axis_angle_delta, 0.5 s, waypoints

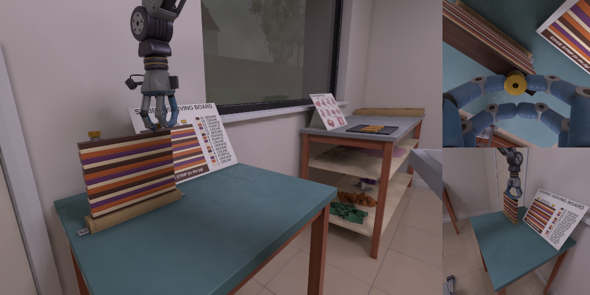R 807 -97 1054, -1 0 -100, 33 -94 0, 18, tips 19 -17 131, 18 17 131, -18 8 128, -18 -7 127. Base. Camera 385 331 1132, 48 -85 -23, -87 -49 -4

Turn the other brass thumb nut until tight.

position: 0.5 2.1 0.0; rotation: 0.00 0.00 -1.00 65.6; gripper: 0.3; thumb: 0.0 0.7 -0.4; index: 0.0 -1.1 -0.5; middle: 0.0 -0.3 -0.2; ring: 0.0 0.3 -0.2
base: 0.0 0.0 0.0
